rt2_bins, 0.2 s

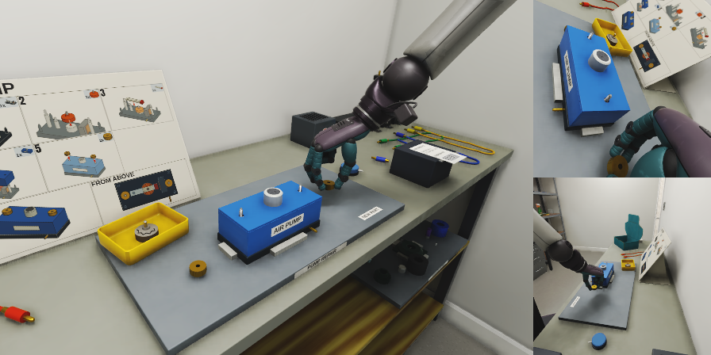R 542 75 71, 0 0 -100, 43 90 0, 18, tips 15 27 124, 24 59 125, 6 61 125, -10 41 61, -21 40 55. Camera 72 455 369, 80 -41 -45, -43 -90 5

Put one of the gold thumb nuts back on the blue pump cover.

0 122 151 149 128 128 157 246 128 128 128 128 128 128 128 128 128 128 128 128 128 128 128
